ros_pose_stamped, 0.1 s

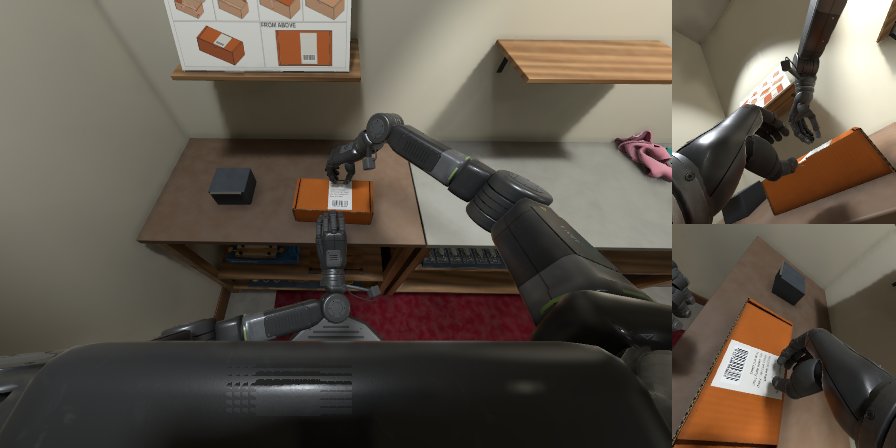R 557 -15 869, 0 0 -100, 25 97 0, 19, tips 15 30 125, 21 64 125, 4 64 126, -13 64 122, -28 67 110. L 395 -4 869, 94 3 -35, -35 -1 -94, 37, tips 15 -21 124, 21 -73 125, 4 -72 125, -13 -73 122, -28 -75 109. Base. Head 0 58. Camera 68 -1 1410, 51 0 -86, 0 -100 0
right_pose: {position: {x: 0.5568, y: -0.0146, z: 0.8688}, orientation: {x: -0.126, y: -0.992, z: 0.000, w: 0.001}}
right_gripper: {position: 0.0188}
right_thumb: {thumb_x: 0.0149, thumb_y: 0.0299, thumb_z: 0.1250}
right_index: {index_x: 0.0208, index_y: 0.0637, index_z: 0.1253}
right_middle: {middle_x: 0.0041, middle_y: 0.0635, middle_z: 0.1255}
right_ring: {ring_x: -0.0125, ring_y: 0.0643, ring_z: 0.1216}
right_little: {little_x: -0.0277, little_y: 0.0667, little_z: 0.1096}
left_pose: {position: {x: 0.3954, y: -0.0039, z: 0.8691}, orientation: {x: -0.588, y: 0.572, z: -0.398, w: 0.410}}
left_gripper: {position: 0.0366}
left_thumb: {thumb_x: 0.0146, thumb_y: -0.0210, thumb_z: 0.1243}
left_index: {index_x: 0.0211, index_y: -0.0727, index_z: 0.1254}
left_middle: {middle_x: 0.0036, middle_y: -0.0724, middle_z: 0.1252}
left_ring: {ring_x: -0.0127, ring_y: -0.0733, ring_z: 0.1217}
left_little: {little_x: -0.0278, little_y: -0.0750, little_z: 0.1095}
base: {forward: 0.0000, left: 0.0000, turn_left: 0.000}
head: {pan: 0.000, tilt: 1.013}

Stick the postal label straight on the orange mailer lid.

right_pose: {position: {x: 0.5430, y: -0.0485, z: 0.8936}, orientation: {x: -0.147, y: -0.989, z: -0.009, w: -0.002}}
right_gripper: {position: 0.0253}
right_thumb: {thumb_x: 0.0149, thumb_y: 0.0259, thumb_z: 0.1240}
right_index: {index_x: 0.0208, index_y: 0.0677, index_z: 0.1253}
right_middle: {middle_x: 0.0041, middle_y: 0.0676, middle_z: 0.1255}
right_ring: {ring_x: -0.0125, ring_y: 0.0683, ring_z: 0.1216}
right_little: {little_x: -0.0277, little_y: 0.0707, little_z: 0.1096}
left_pose: {position: {x: 0.3941, y: 0.0380, z: 0.8813}, orientation: {x: -0.581, y: 0.601, z: -0.395, w: 0.383}}
left_gripper: {position: 0.0448}
left_thumb: {thumb_x: 0.0146, thumb_y: -0.0160, thumb_z: 0.1243}
left_index: {index_x: 0.0211, index_y: -0.0767, index_z: 0.1254}
left_middle: {middle_x: 0.0036, middle_y: -0.0774, middle_z: 0.1252}
left_ring: {ring_x: -0.0127, ring_y: -0.0773, ring_z: 0.1217}
left_little: {little_x: -0.0278, little_y: -0.0800, little_z: 0.1095}
base: {forward: -0.0001, left: 0.0000, turn_left: 0.000}
